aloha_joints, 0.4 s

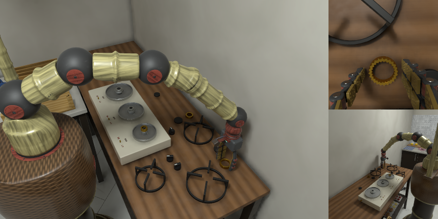R joints 7 63 23 49 0 45 -18, 783 -86 26, 0 0 -100, -19 98 0, 68. Torso joints 410. Base. Camera 310 -748 1008, 20 73 -66, 96 -27 -1
[0.116, 1.101, 0.394, 0.849, 0.002, 0.792, -0.308, 0.52, 0.410, 0.000, 0.000, 0.000]

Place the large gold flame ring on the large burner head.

[0.115, 1.099, 0.395, 0.851, 0.001, 0.791, -0.307, 0.30, 0.410, 0.000, 0.000, 0.000]
